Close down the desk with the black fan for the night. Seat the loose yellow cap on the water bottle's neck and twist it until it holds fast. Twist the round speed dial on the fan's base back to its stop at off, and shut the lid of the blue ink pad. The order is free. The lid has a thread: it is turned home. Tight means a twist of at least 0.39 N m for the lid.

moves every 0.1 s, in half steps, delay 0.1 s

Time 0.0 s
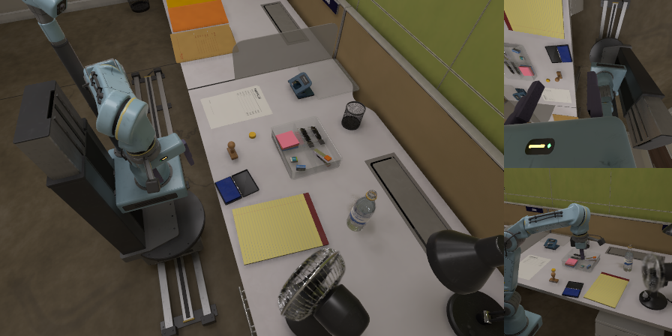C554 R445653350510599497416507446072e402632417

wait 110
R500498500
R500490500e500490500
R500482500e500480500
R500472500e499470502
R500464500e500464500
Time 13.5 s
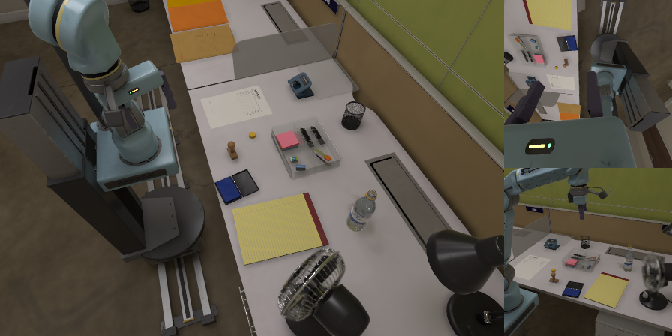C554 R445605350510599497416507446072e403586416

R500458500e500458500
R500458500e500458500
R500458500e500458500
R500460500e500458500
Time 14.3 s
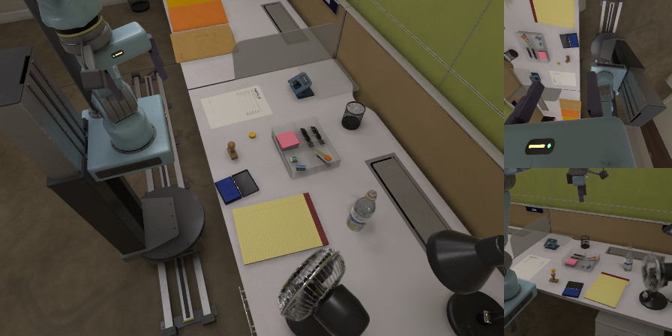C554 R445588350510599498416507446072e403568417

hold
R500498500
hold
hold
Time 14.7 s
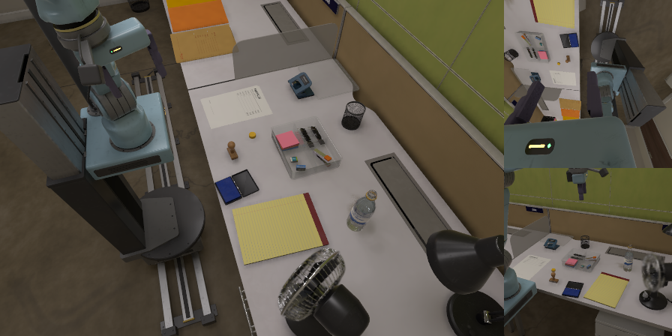C554 R445587350510599497416507446072e403566417

hold
hold
B500502500
B500510500
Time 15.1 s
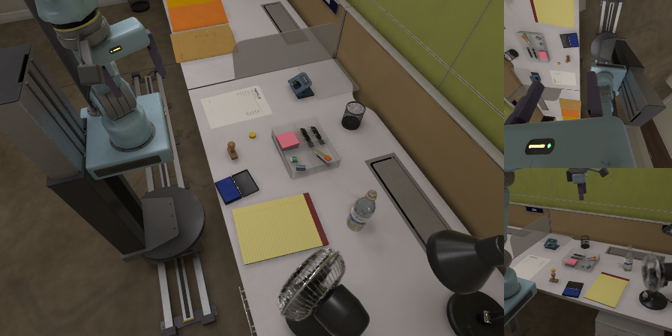C554 R445587350510599497416507446072e403566417

B500525500
B500539500
B499546500
B499544500
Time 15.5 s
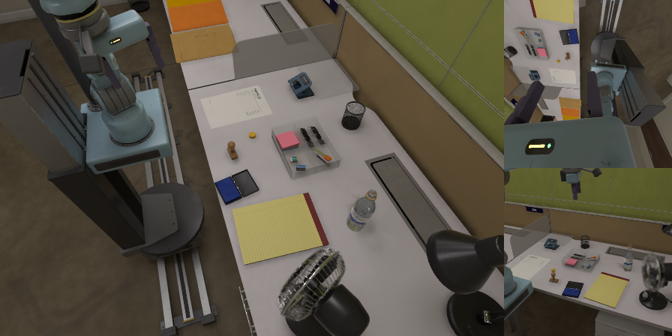C554 R443587358510599498416507446072e400566426

B500535500
B500519500
hold
hold
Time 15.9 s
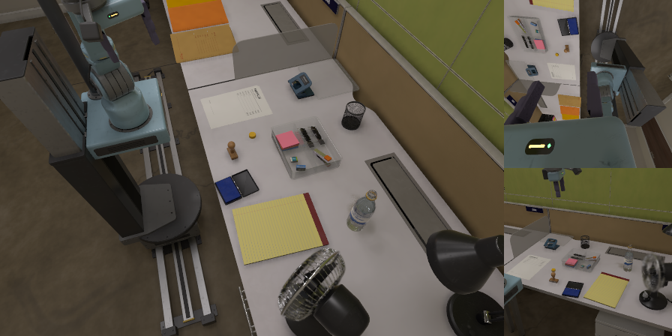C554 R438587374510599497416507446072e395566441

hold
hold
hold
hold
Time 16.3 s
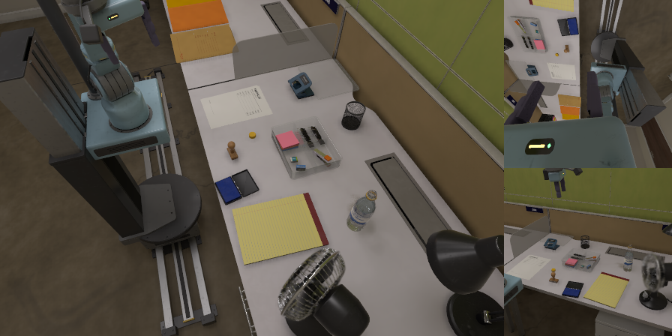C554 R438587373510599497416507446072e395566440

hold
hold
hold
hold
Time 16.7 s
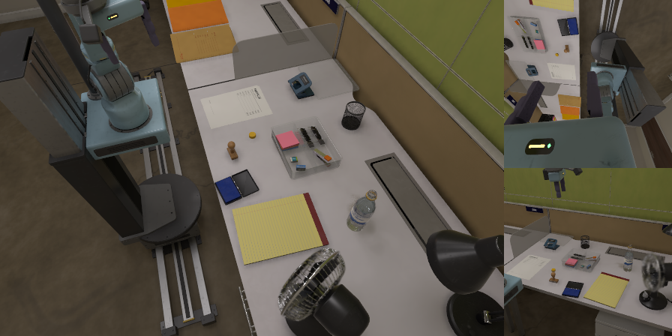C554 R438587373510599497416507446072e395566440

hold
hold
hold
R505510504500486500460
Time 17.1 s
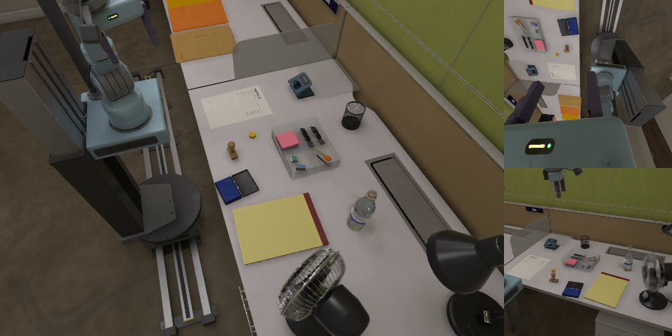C554 R438587373510599497416507446072e395566440

R511524506497472500460
R515538510496454502460
R520546514495442503460
R521552515496436502466
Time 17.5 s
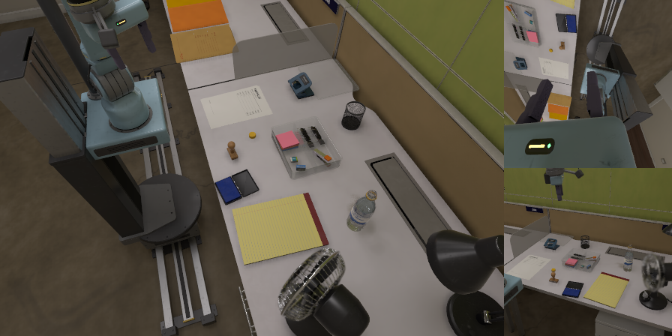C554 R440592374510599498428506430050e395566442

R523552516494434501500
R521552515494434501500
R521550515496436502500
R523552513495436503500
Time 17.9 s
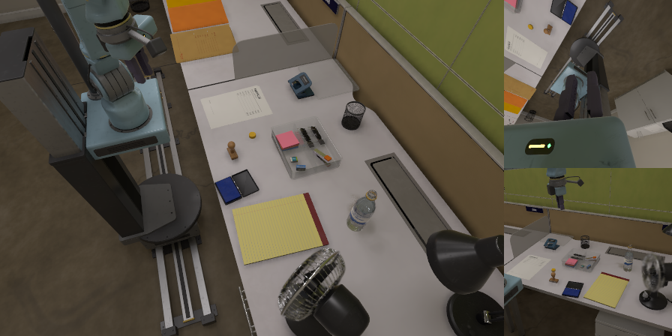C554 R445603377510600498470501405016e394565444

R523552513495436503500
R521552515496436502500
R521554515496434502500
R521552515494434501500
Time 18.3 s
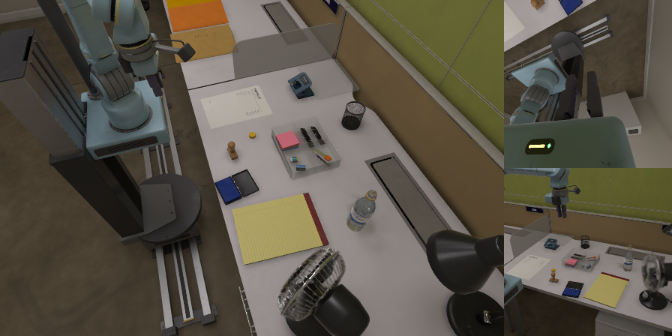C554 R449615380508600499518498402016e395565445

R523552516494434501500
R521552515496436502500
R521552515496436502500
R520552514496434502500
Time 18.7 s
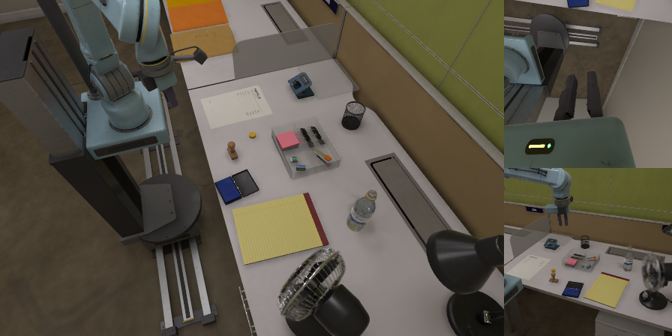C554 R454626384508600499563495422016e396565444

R521552515496434502500
R523552513496434502500
R523552513496436502500
R521552515497434500500e510506482
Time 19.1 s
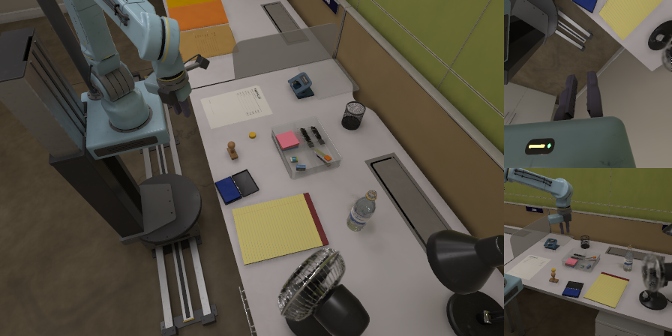C554 R459637387506600499592494461016e399566442

R521552515497434500500
R520552514494436501500
R523552516494436501500
R521552515496436502500
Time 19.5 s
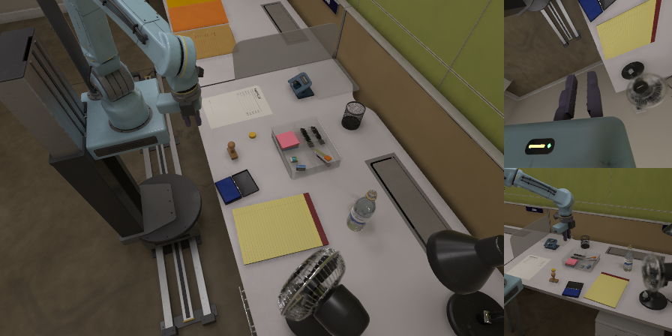C554 R464649390506600500599494511016e402568438

R521552512497436500500
R521552515497434500500
R521552515497434500500
R521550515496436502500
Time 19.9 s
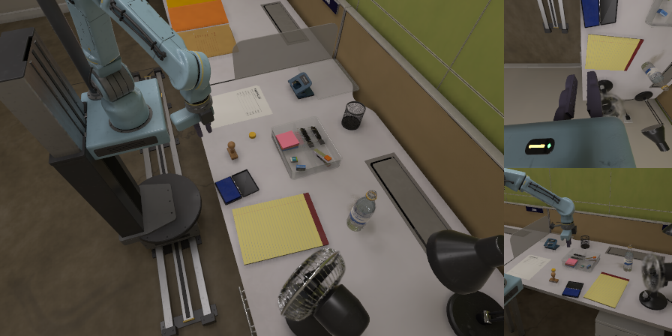C554 R468661393505600500582496557016e407570434

R521552515496436502500
R521550515497436500500e521518465
R521552515497436500500
R523552513497436500500
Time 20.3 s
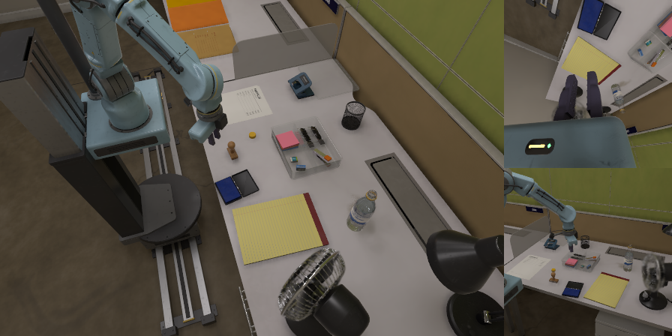C554 R473672396504600500546498589016e412574428

R523552516497434500500
R521552515497434500500
R521552512497436500500
R523552513499436502500
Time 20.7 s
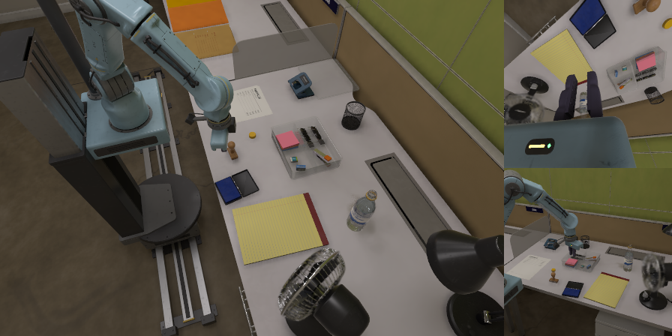C554 R478683399503600500498500600016e418579421

R521552515500436500500
R521552515498436499500
R521552515498434499500
R524552515497434500500
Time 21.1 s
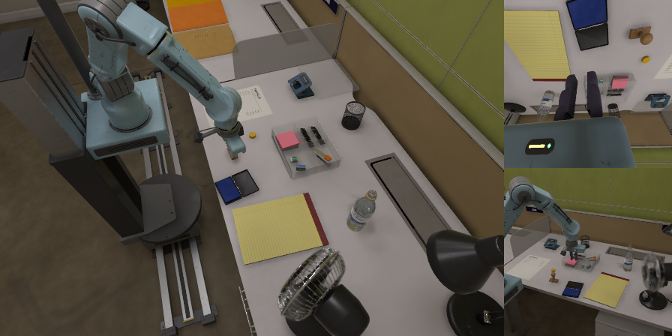C554 R482695402503600500451501587016e425586414

R523552513497436500500e530542467
R521552515500436500500e530544467
R520552514500436500500e531544471
R521552515498436499500
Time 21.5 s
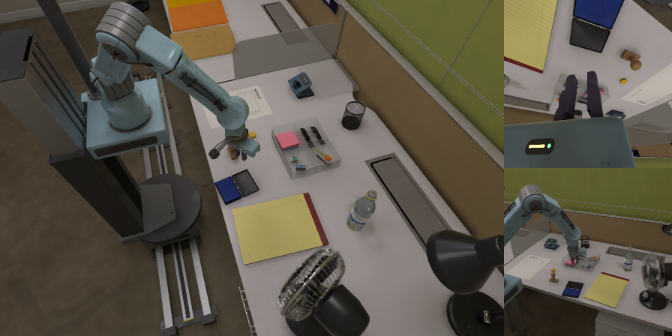C554 R487707406502600501415501553016e432595407

R523552513498436499500
R523552513497434500500
R523552513499436502500
R521554515500436500500
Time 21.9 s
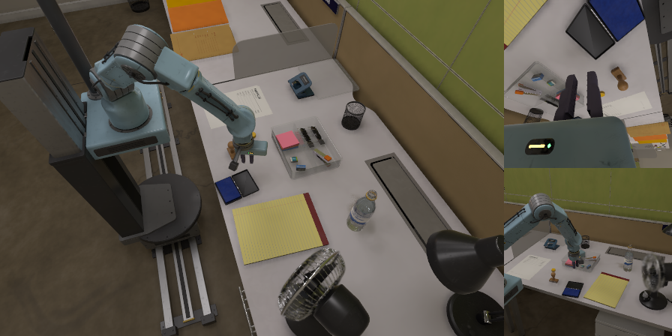C554 R492718409501600500400501506016e439604403

R521560512500438500500
R517576511498450499500
R512586507498468499500
R505572504500484500500
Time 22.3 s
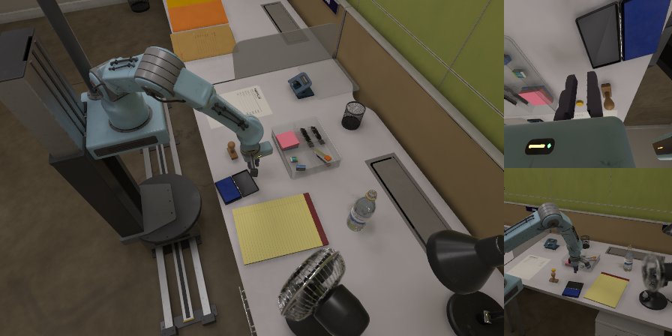C554 R496732412500600500407500462016e447616400

R502550501
R500524500
hold
R500500500
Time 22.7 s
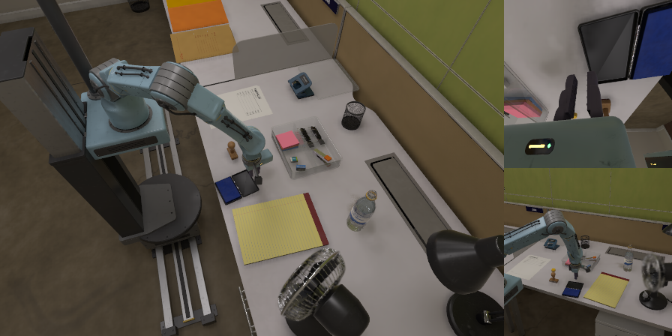C554 R497744412500600500410500456016e453625400

hold
hold
hold
hold
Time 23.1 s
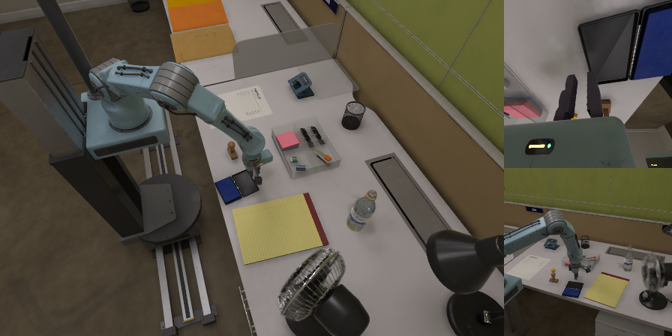C554 R497744412500600500410500456016e453625400

hold
hold
hold
hold
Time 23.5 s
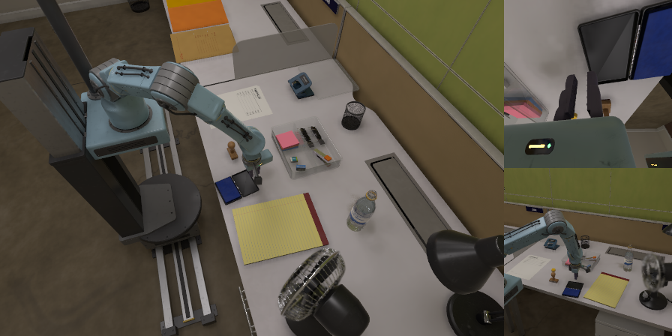C554 R497744412500600500410500456016e453625400

hold
hold
hold
hold
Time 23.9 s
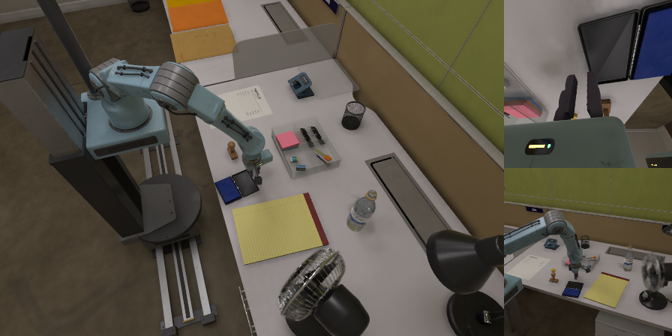C554 R497744412500600500410500456016e453625400

hold
hold
hold
hold
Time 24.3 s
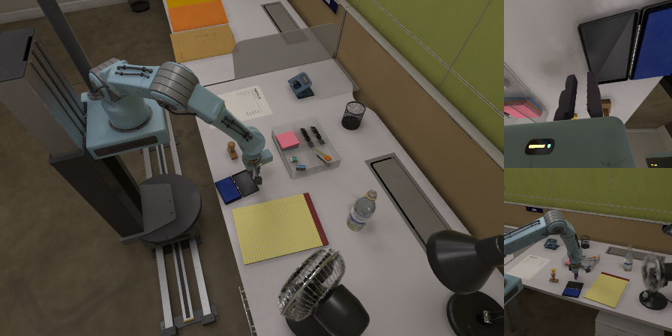C554 R497744412500600500410500456016e453625400

hold
hold
hold
hold
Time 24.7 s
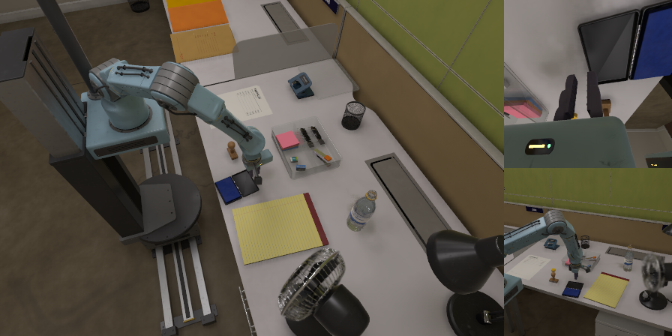C554 R497744412500600500410500456016e453625400

hold
hold
hold
hold
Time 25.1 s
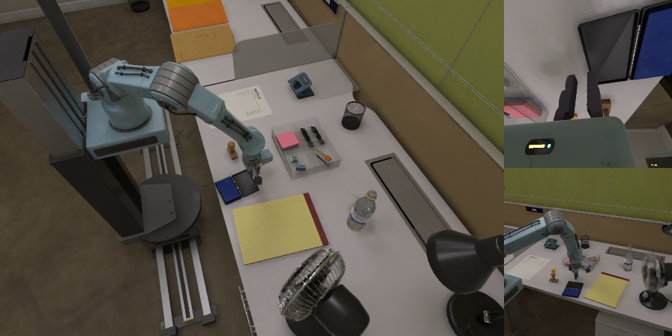C554 R497744412500600500410500456016e453625400

hold
hold
hold
hold
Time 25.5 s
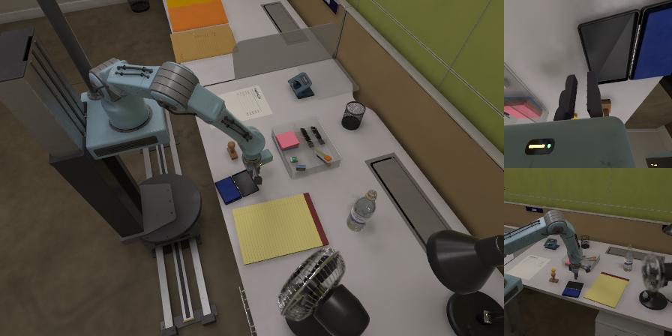C554 R497744412500600500410500456016e453625400

hold
hold
hold
hold
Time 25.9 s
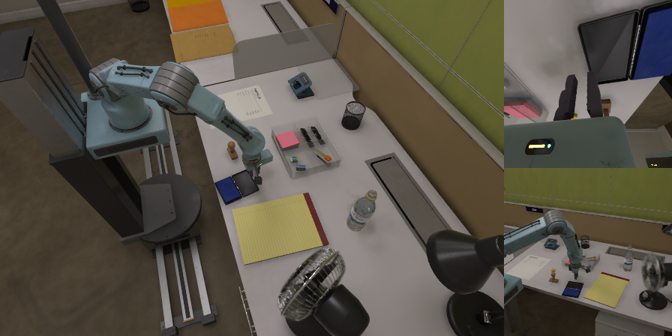C554 R497744412500600500410500456016e453625400

hold
hold
hold
hold
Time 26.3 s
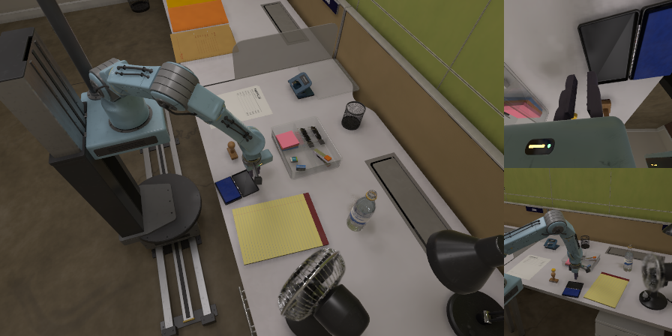C554 R497744412500600500410500456016e453625400

hold
hold
hold
hold
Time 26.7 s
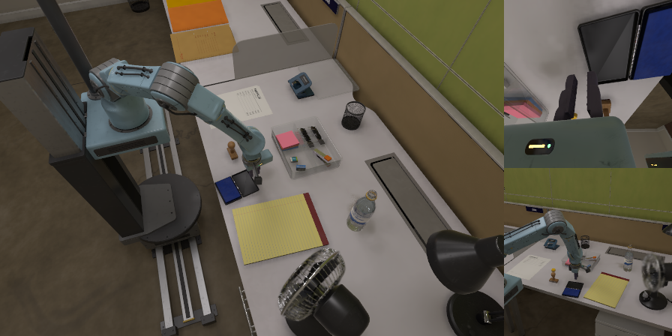C554 R497744412500600500410500456016e453625400

hold
hold
hold
hold
